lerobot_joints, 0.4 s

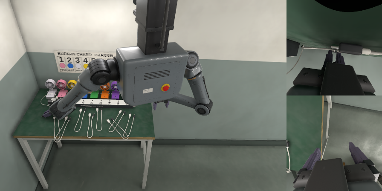R joints -25 26 -33 127 70 -96 -30, 219 -235 76, 0 0 -100, 0 -100 0, 94. L joints 11 44 -47 66 31 -64 -92, 451 609 20, 25 80 -54, -95 30 0, 15. Torso joints 549. Base. Camera -795 378 1133, 71 -32 -63, -36 -93 7
{"right_j1.pos": -24.8, "right_j2.pos": 25.6, "right_j3.pos": -32.5, "right_j4.pos": 126.8, "right_j5.pos": 70.3, "right_j6.pos": -96.4, "right_j7.pos": -30.1, "right_grip.pos": 100, "left_j1.pos": 11.3, "left_j2.pos": 43.8, "left_j3.pos": -46.6, "left_j4.pos": 65.9, "left_j5.pos": 31.0, "left_j6.pos": -64.3, "left_j7.pos": -91.5, "left_grip.pos": 16, "t1.pos": 548.7, "forward.pos": 0.0, "left.pos": 0.0, "turn_left.pos": 0.0}

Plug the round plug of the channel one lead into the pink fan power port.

{"right_j1.pos": -24.8, "right_j2.pos": 25.6, "right_j3.pos": -32.5, "right_j4.pos": 126.8, "right_j5.pos": 70.4, "right_j6.pos": -96.4, "right_j7.pos": -30.1, "right_grip.pos": 100, "left_j1.pos": 14.9, "left_j2.pos": 40.1, "left_j3.pos": -45.2, "left_j4.pos": 60.4, "left_j5.pos": 31.0, "left_j6.pos": -69.2, "left_j7.pos": -90.4, "left_grip.pos": 20, "t1.pos": 548.7, "forward.pos": 0.0, "left.pos": 0.0, "turn_left.pos": 0.0}
